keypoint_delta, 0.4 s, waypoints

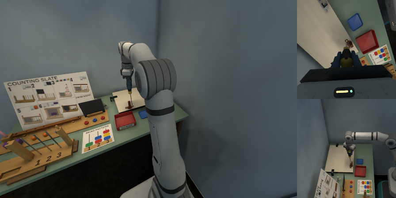R -125 312 593, -1 100 -1, -4 -1 -100, 31. Base. Camera 515, 0 58 82, 100 0 0

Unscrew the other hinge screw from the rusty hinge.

R500500499517500463487501543 B500500500
